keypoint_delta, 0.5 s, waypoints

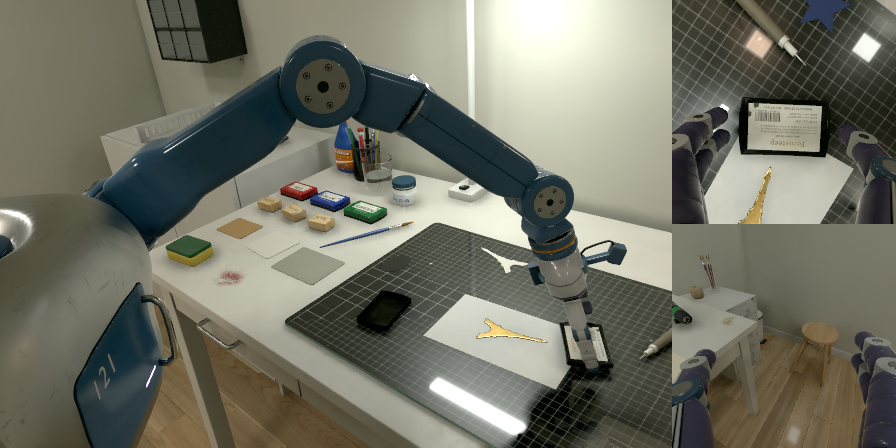R 174 390 -20, 90 27 -33, -31 -10 -94, 126, tips 0 -75 146, 12 74 147, -12 74 147. L 298 537 634, 31 95 -7, -24 1 -97, 105, tips 0 61 147, 12 -61 147, -12 -61 147. Camera 579, -6 45 89, 99 12 0

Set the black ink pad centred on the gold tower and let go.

R500500500500499500499499500 L499512500506499506502500493t500495499i500501499m500501499
